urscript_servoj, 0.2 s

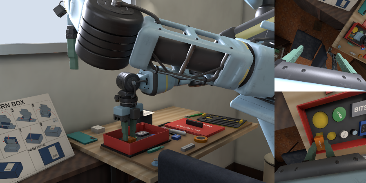R joints 101 4 -82 65 -106 90 74, 561 7 73, 0 0 -100, -24 -97 0, 27. L joints 132 49 -76 94 -76 115 -131, 490 296 375, 1 0 -100, 0 -100 0, 110. Torso joints 418. Base. Camera 3 867 438, 51 -84 -19, -86 -52 -1
servoj([1.7565, 0.0689, -1.4280, 1.1404, -1.8546, 1.5783, 1.2968]) # right
rq_move(192) # right
servoj([2.3078, 0.8584, -1.3303, 1.6410, -1.3336, 2.0093, -2.2807]) # left
rq_move(0) # left
set_torso([0.418])
set_base([0.000, 0.000, 0.0000])

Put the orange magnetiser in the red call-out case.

servoj([1.7366, 0.0650, -1.4406, 1.1199, -1.8704, 1.5498, 1.2840]) # right
rq_move(201) # right
set_base([0.000, 0.000, -0.0002])
